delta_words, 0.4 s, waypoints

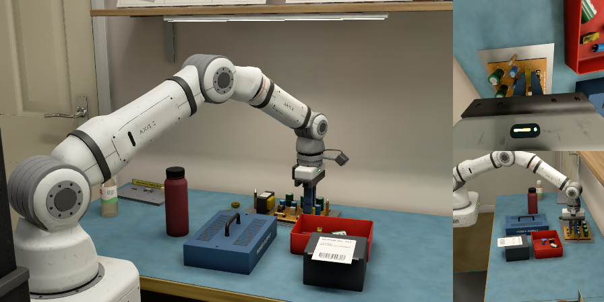R 212 507 1397, 1 100 0, -46 1 -89, 10. Base. Camera 546, 0 24 97, 100 2 0

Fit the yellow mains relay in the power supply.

R down 9 close 10
